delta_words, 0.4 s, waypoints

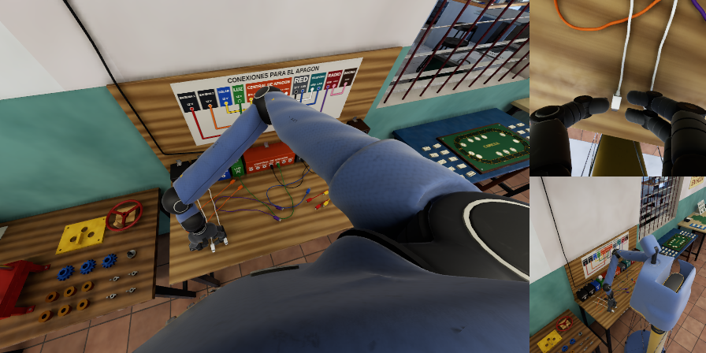R -250 848 229, 1 100 -3, 88 1 47, 24, tips 0 -24 159, 15 23 160, -15 22 160. Base. Head -20 54. Camera 884, 0 81 58, 100 0 0

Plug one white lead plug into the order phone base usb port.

R down 37 near 1 cw 1 open 1t500500500i500500500m500500500 B500500500
